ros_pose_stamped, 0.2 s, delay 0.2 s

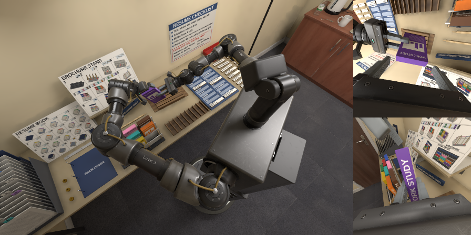R 591 -136 333, 61 67 -43, 76 -65 7, 24. L 622 -60 416, 11 -60 -79, 61 67 -43, 110. Base. Camera 120 348 1184, 28 -40 -87, -85 -53 -3
right_pose: {position: {x: 0.5908, y: -0.1356, z: 0.3331}, orientation: {x: -0.759, y: -0.371, z: -0.497, w: 0.199}}
right_gripper: {position: 0.0237}
left_pose: {position: {x: 0.6223, y: -0.0599, z: 0.4164}, orientation: {x: 0.290, y: 0.901, z: -0.286, w: 0.152}}
left_gripper: {position: 0.1097}
base: {forward: 0.0000, left: 0.0000, turn_left: 0.000}

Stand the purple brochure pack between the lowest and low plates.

right_pose: {position: {x: 0.5906, y: -0.1362, z: 0.3341}, orientation: {x: -0.758, y: -0.370, z: -0.498, w: 0.199}}
right_gripper: {position: 0.0000}
left_pose: {position: {x: 0.6229, y: -0.0677, z: 0.4071}, orientation: {x: 0.289, y: 0.901, z: -0.289, w: 0.149}}
